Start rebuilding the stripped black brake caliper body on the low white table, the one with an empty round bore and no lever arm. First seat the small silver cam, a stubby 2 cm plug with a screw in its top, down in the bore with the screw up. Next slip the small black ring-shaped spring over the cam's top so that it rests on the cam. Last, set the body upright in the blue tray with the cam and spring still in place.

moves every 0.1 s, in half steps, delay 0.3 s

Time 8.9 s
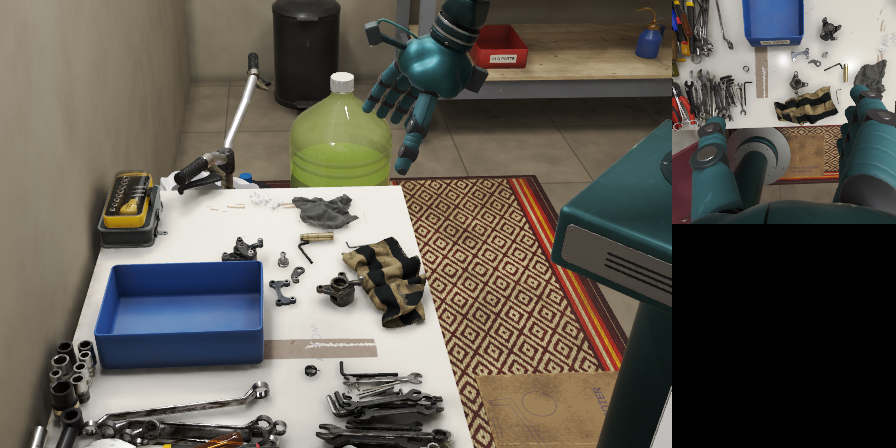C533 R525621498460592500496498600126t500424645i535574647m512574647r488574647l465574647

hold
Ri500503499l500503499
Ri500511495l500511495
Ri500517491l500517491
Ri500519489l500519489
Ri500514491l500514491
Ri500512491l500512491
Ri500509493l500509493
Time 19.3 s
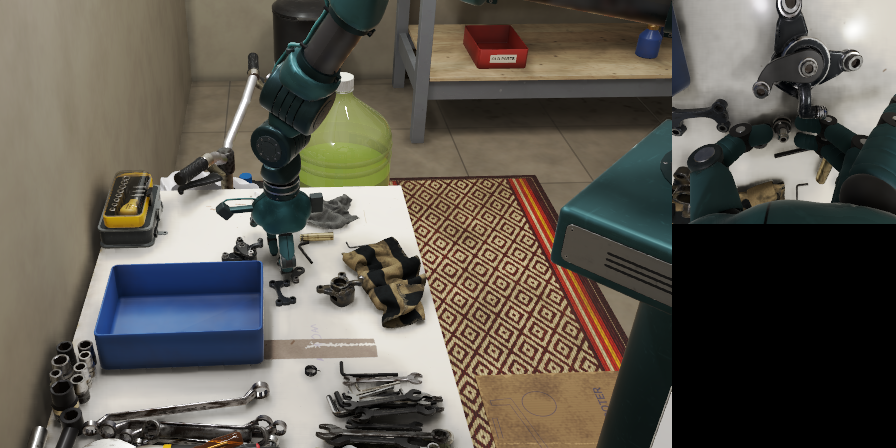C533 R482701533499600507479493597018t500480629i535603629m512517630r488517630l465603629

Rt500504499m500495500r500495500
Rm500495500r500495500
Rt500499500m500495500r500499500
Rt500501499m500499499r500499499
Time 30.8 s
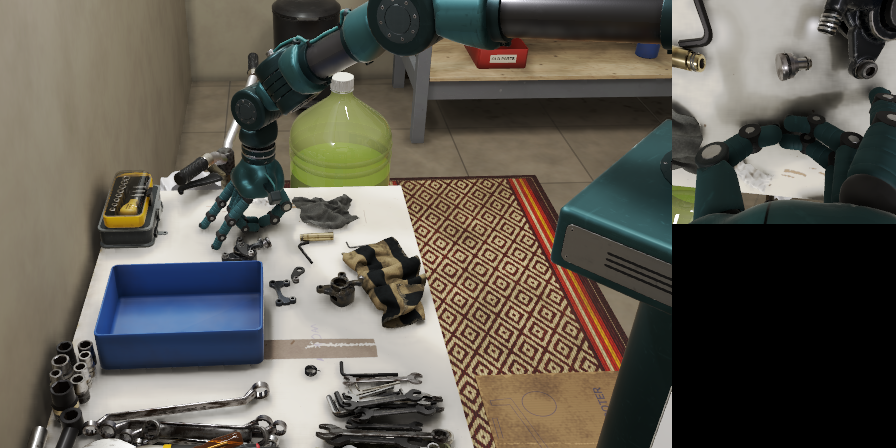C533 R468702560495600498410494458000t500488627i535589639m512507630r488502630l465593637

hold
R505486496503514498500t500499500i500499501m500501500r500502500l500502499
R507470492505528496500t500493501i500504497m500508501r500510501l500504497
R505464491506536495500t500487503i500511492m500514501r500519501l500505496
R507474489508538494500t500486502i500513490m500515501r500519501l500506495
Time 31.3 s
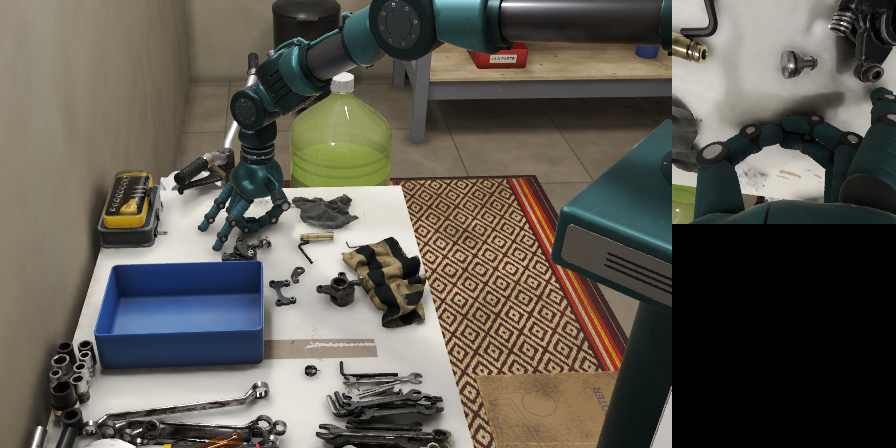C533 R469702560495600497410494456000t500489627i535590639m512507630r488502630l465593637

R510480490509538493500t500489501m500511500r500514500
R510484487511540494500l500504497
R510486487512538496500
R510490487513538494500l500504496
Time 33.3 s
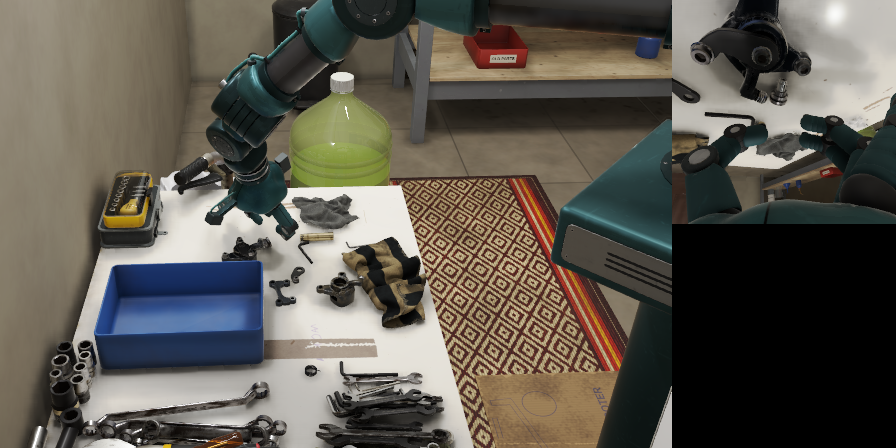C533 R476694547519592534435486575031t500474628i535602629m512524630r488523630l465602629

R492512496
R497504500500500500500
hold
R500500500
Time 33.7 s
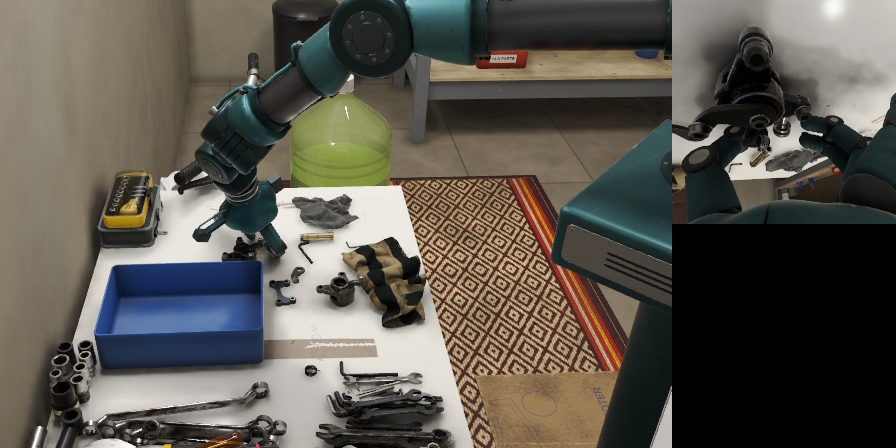C533 R473701545519592534439484577031t500474628i535602629m512524630r488523630l465602629

hold
Rt500504500m500497500r500497500
Rt500505500m500495500r500495500
hold
Rt500504500m500495500r500495500
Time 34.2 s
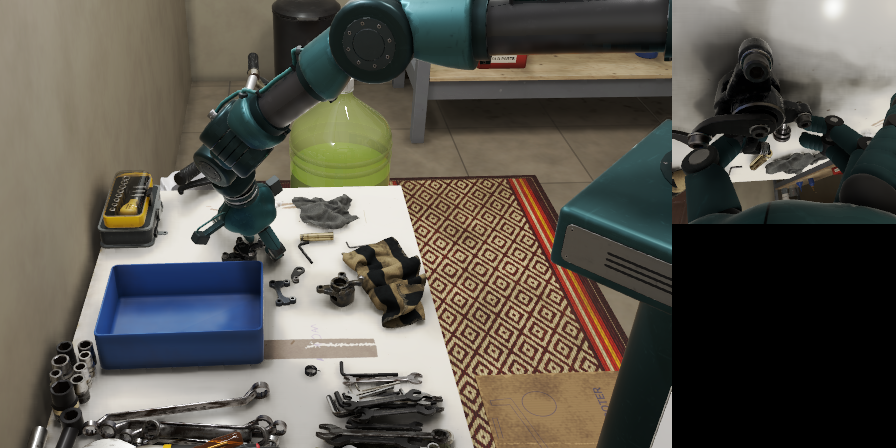C533 R473701545519592534439484577030t500474628i535602629m512523630r488523630l465602629

Rm500495500r500495500
Rt500503500m500495500r500495500
Rt500503500m500495500r500495500
Rt500504500m500495500r500495500
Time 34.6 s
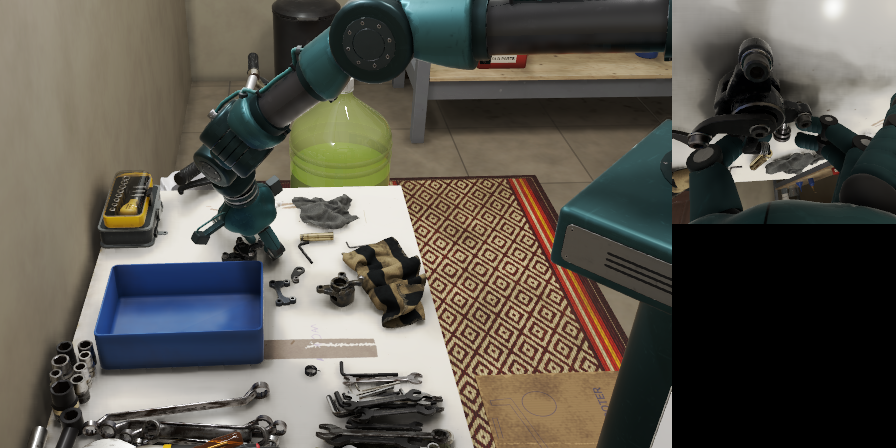C533 R473701545519592534439484577020t500479628i535602629m512518630r488517630l465602629

Rt500504500m500495500r500495500
Rt500504500m500495500r500495500
Rt500500499m500495500r500500499
Rt500501499m500500499r500499499
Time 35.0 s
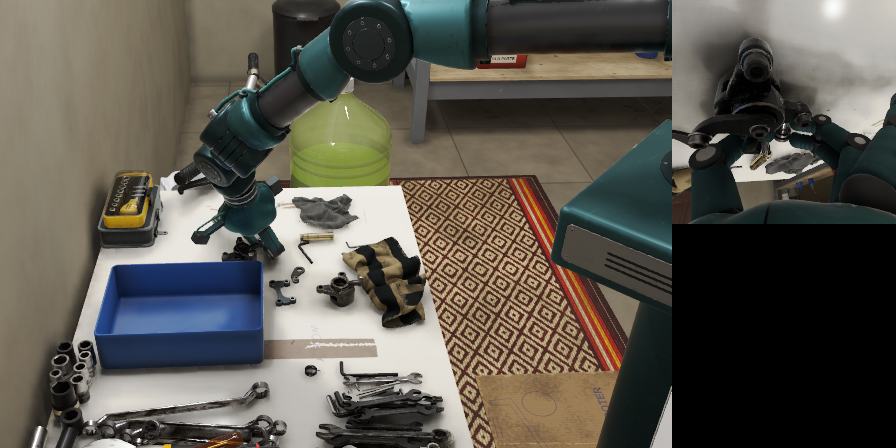C533 R473701545519592534439484577012t500481629i535602629m512512631r488512631l465602629

Rt500503498i500497503m500499499r500497498l500497503
Ri500494505l500494505
Rt500504498m500498499
Ri500494505l500494505
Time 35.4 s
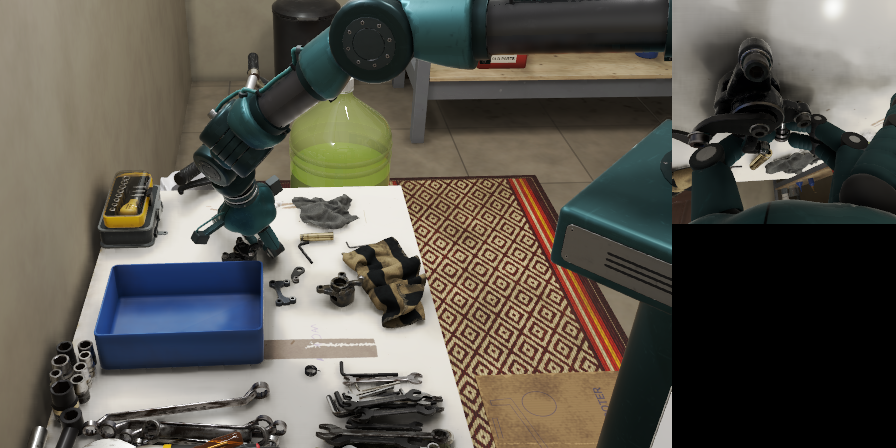C533 R473701545519592534439484577011t500482629i535602630m512510630r488512631l465602630

Ri500494505r500496499l500494505
Ri500493505l500493505
Ri500496503l500496503
R500500500
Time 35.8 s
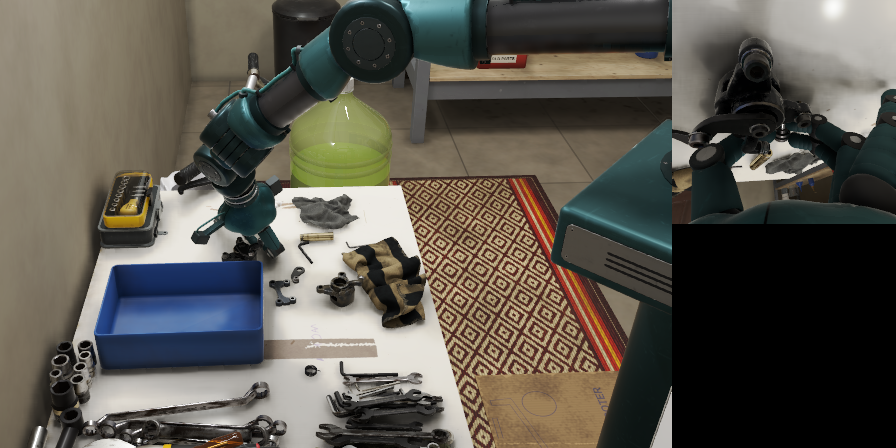C533 R473701545519592534439484577010t500482629i535595635m512509630r488512631l465595635

R505494503496500511500i500498501l500499501
R511488507491498520500i500499501l500499501
R515486509487498528500l500500499
R512490503483498534500i500499501l500501499
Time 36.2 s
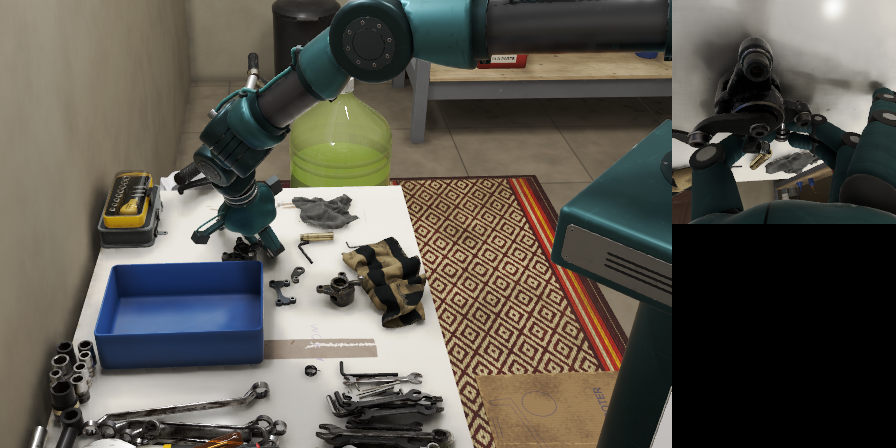C533 R473701545517593534439483577010t500482629i535591639m512509630r488512631l465591638

R511490501483498536500i500502499
R509492498482498535500
R506494498482498535500
R507496499480500536500
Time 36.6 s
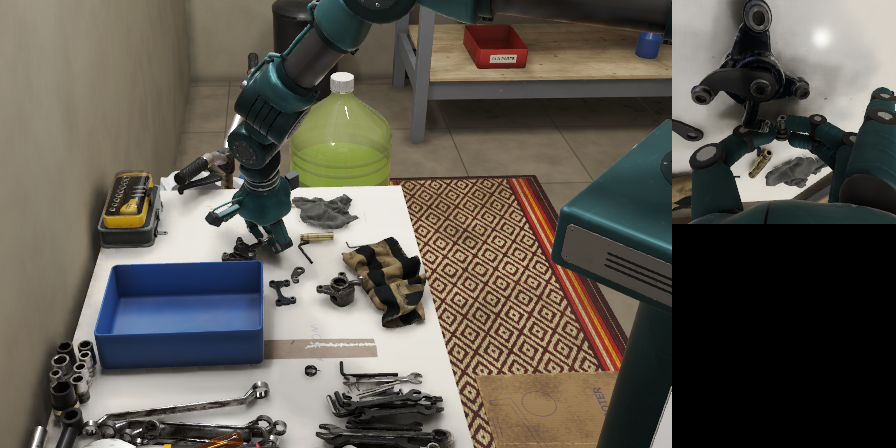C533 R475698546495597524442478578010t500482629i535590639m512509630r488512631l465588640

R507498499481500538500
R506498498480500536500
R504498499480500536500
R504500499482500535500
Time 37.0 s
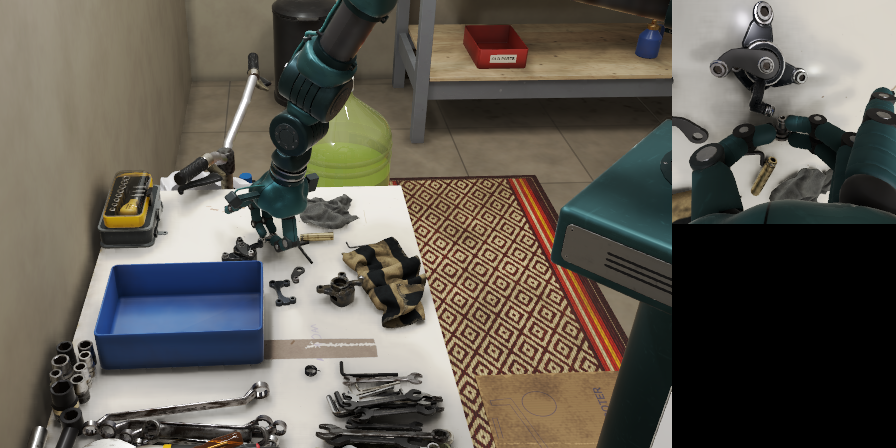C533 R476697545471595512448474581010t500482629i535591639m512509630r488512631l465588640

R506500501483500536500
R504500499480500536500
R504502499480500536500
R504504499480500536500
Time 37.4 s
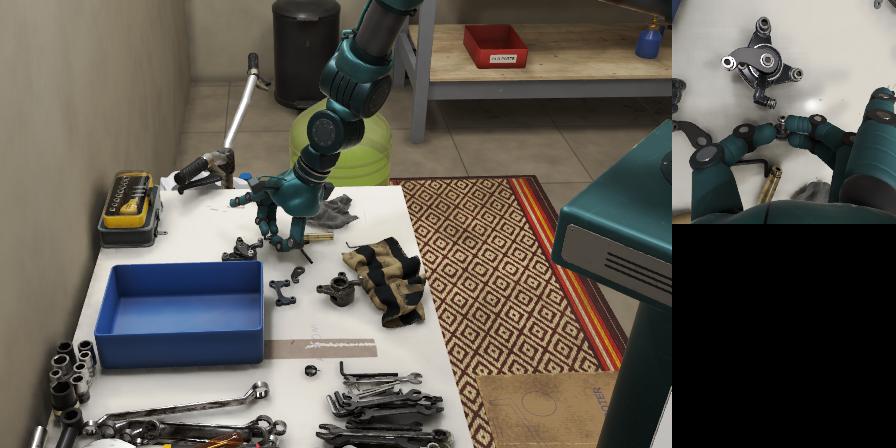C533 R476697544449586500454472585010t500482629i535591639m512509630r488512631l465588640

R503506500480502536500
R504508502482502535500
R504512499484502531500
R503514500487502526500
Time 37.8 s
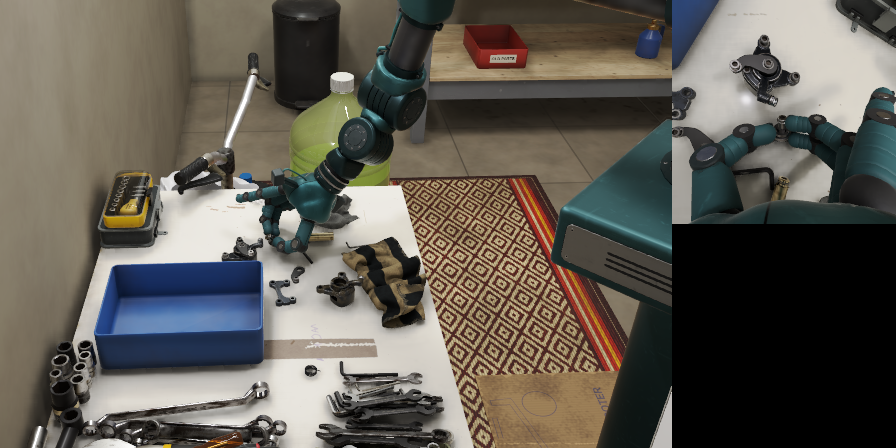C533 R476697544430570490462474589010t500482629i535591639m512509630r488512631l465588640

hold
hold
R500500500500500503500
hold
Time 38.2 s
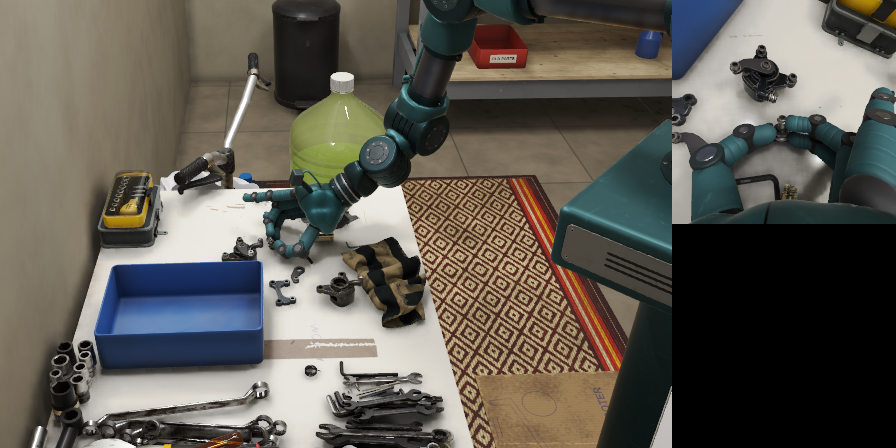C533 R477699543419557486467476592010t500482629i535591639m512509630r488512631l465588640

Rt500503499r500495497
Rt500502500i500501499m500499500r500498499l500502499
Rt500500499i500501500m500500501r500500501l500501500
Rt500499500m500501500r500501500
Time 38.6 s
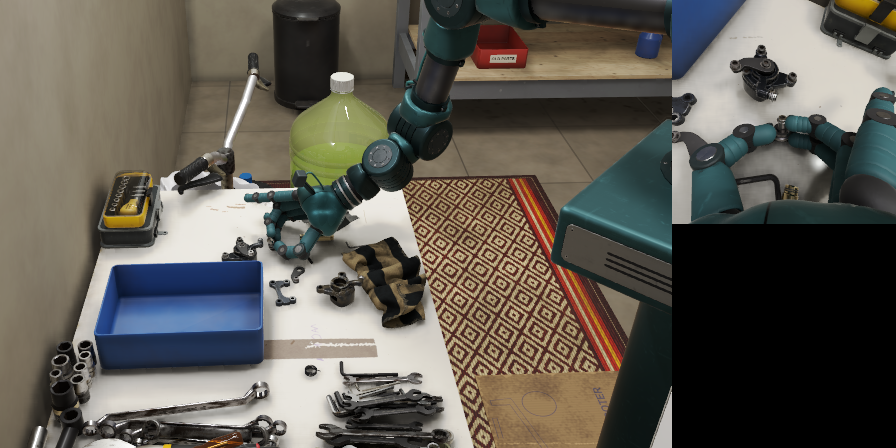C533 R477699543418556486468476592010t500482629i535591639m512509630r488512631l465588640

Ri500501499
Rt500498500m500502500r500502500
Rt500496500i500505496m500507500r500505500l500507495
Rt500493500i500508494m500510500r500508499l500509493
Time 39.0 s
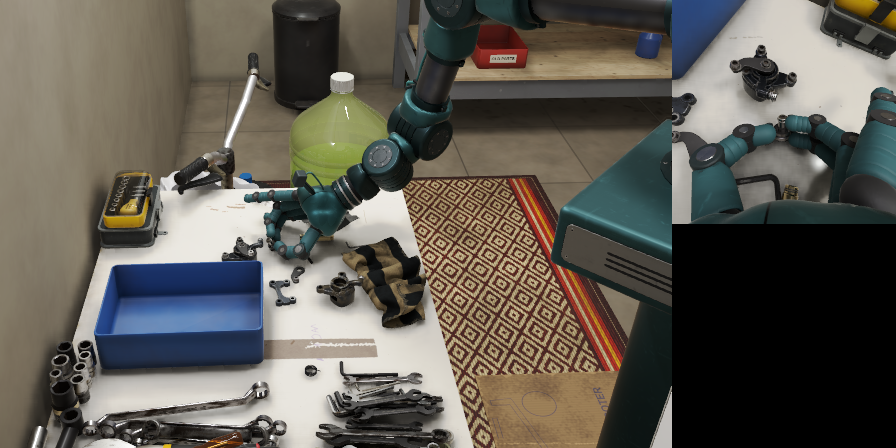C533 R477699543418556486468476592011t500482629i535590639m512509630r488512631l465588641

Rt500491501i500509493m500513500r500510499l500508494
Rt500493500i500508494l500511491
Rt500497500
Ri500503497
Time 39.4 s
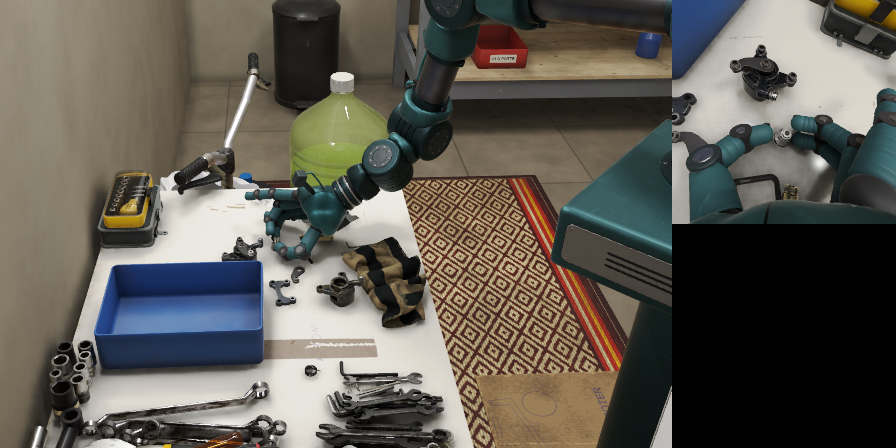C533 R477699543418556486468476592023t500477629i535597634m512518630r488519631l465592638

Rl500507494
Ri500501499l500504496
Rl500504496
Rl500502498
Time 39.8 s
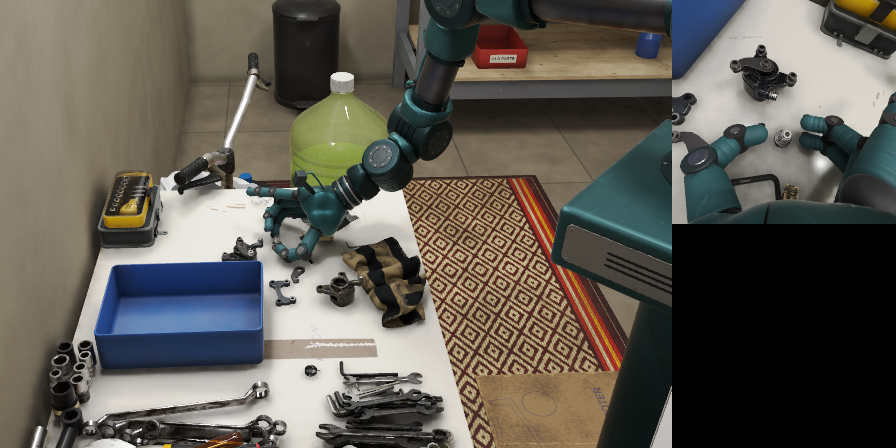C533 R477699543418556486468476592031t500474628i535601630m512524630r488524631l465599633

hold
hold
R500496500503500485500t500501500r500499500
R500490500506500472500t500503498i500498502m500498499r500498499l500498502
R498486501508500465500t500502500i500500499m500499500r500499500l500500501
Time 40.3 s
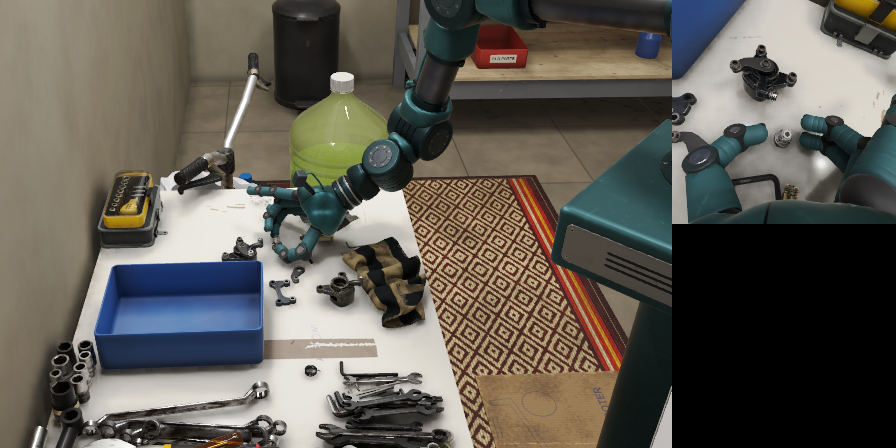C533 R477699543418556486468476592032t500474629i535603629m512524630r488524631l465603629

R501492502509502463500t500502499i500499500m500499500r500499499l500499501
R500494500509502463500t500504499i500497503m500497500r500497499l500497502
R498496501509502463500t500507497i500495504m500495498r500494498l500494505
R500498503509504463500t500499501i500501499m500500501r500500501l500502498
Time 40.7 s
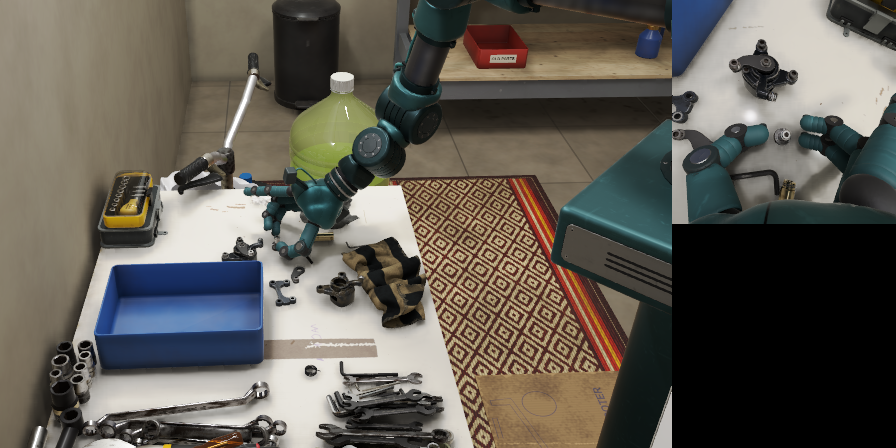C533 R477698544430570488464479591029t500475628i535601630m512523630r488523630l465603629

R500498503509504463500t500498501i500502498m500501501l500507494
R500500500509502463500l500508493
R498500501509502463500l500504496
R498502501509504463500
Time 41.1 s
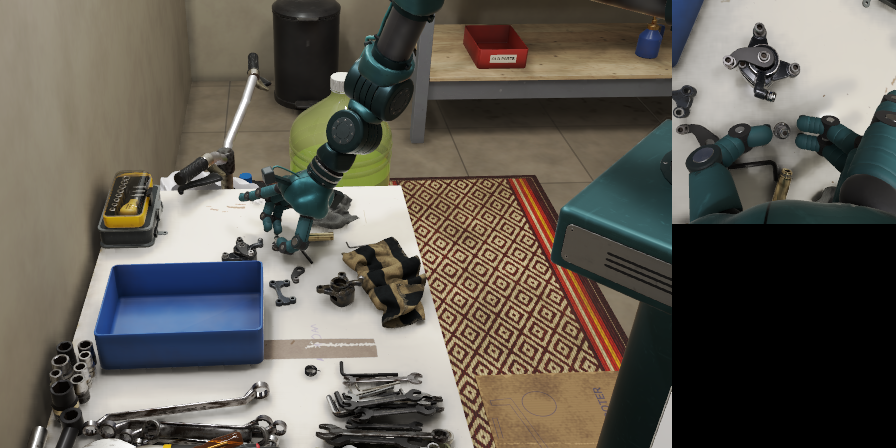C533 R478697544449586494461483591023t500479627i535597634m512521630r488520630l465597634

R498504501509504463500i500504496
R500508500510502464500
R498510501508502465500
R498514501506502472500i500502498
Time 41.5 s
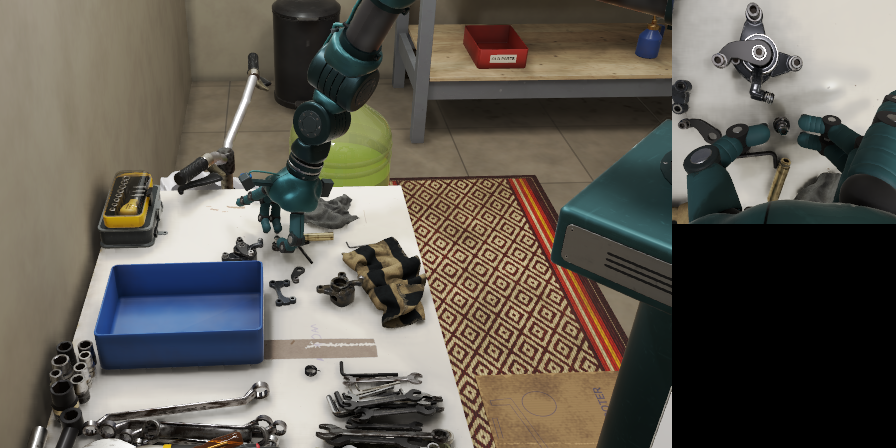C533 R478698545473596500459489591027t500476628i535600631m512522631r488522631l465602630

R497516500505502481500
R500512497504500489500
R499504498
hold
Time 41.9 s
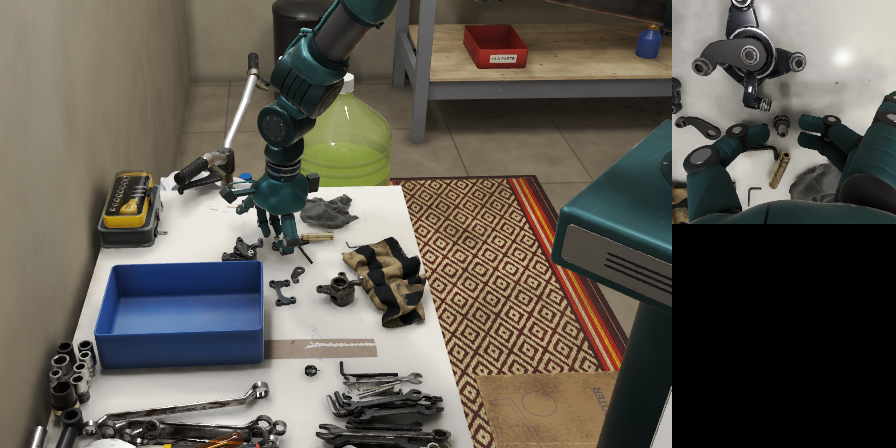C533 R479700545494600505459493591027t500476628i535600632m512522631r488522631l465602629

hold
Rt500502500m500498500r500498500
R501500502t500505500m500495500r500495500
Rr500495500
Rm500495500r500495500
Rt500503500m500495500r500495500
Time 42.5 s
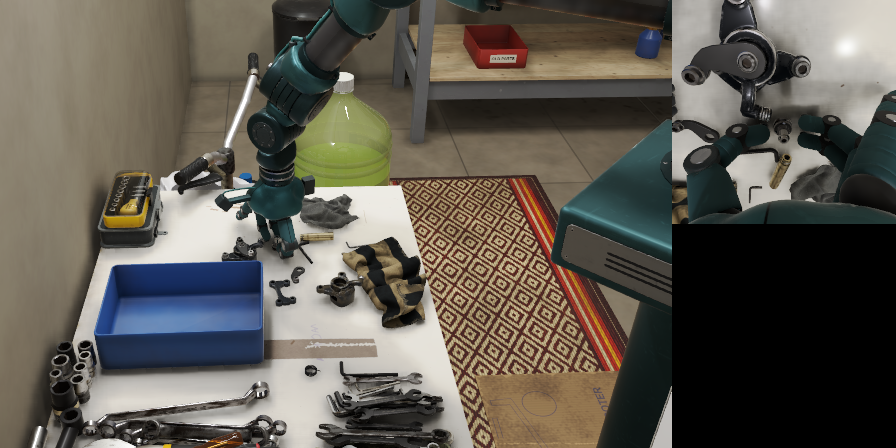C533 R479701545497600506458493591026t500476628i535599632m512521631r488521631l465602629

Rt500503500m500495500r500495500
Rt500503500m500495500r500495500
Rt500504500m500495500r500495500
Rt500504500m500495500r500495500
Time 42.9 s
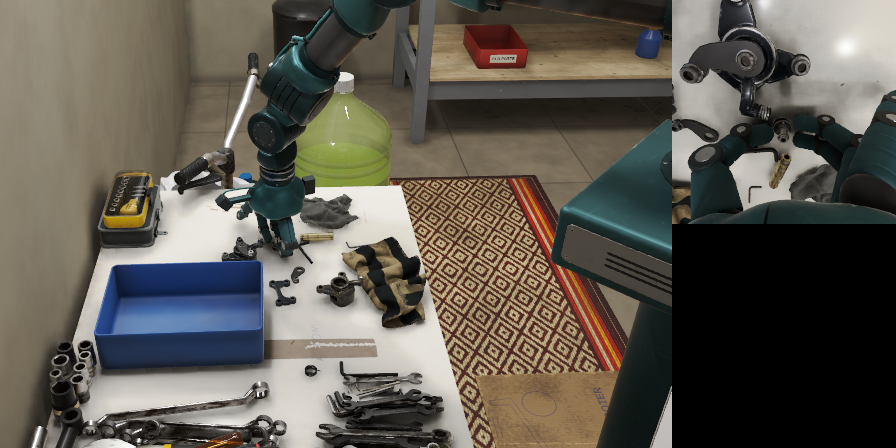C533 R479701545497600506458493591016t500480629i535599632m512515631r488515631l465602629

Rt500502500m500499500r500495500
Rt500500499r500499499
Rt500502498m500498498r500499498l500499501
Rt500503498i500499500m500497498r500498498l500496504
